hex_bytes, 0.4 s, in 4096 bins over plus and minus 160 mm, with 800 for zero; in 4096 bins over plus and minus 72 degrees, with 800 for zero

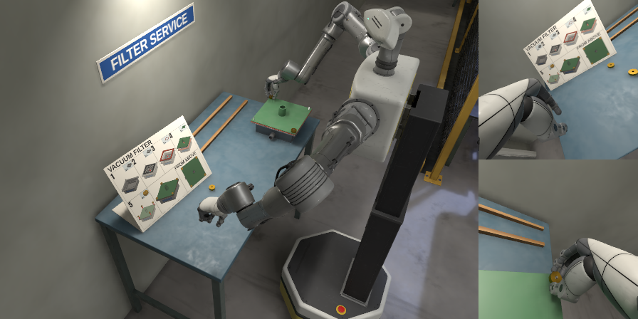R 177 1149 1752, 0 100 0, -55 0 84, 18, tips 16 32 133, 27 67 135, 6 67 135, -12 47 60. L -87 1076 846, 0 100 0, 88 0 -47, 9, tips 16 -33 134, 16 -69 135, 7 -47 80, -11 -44 71. Base. Camera 1250, 0 68 74, 100 0 0

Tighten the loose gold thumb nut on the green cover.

8088018017FC80BA1BF7E7F28087F58008008008008008008008008007FB800802800800800E94800800800800800800800800800800800800800800800
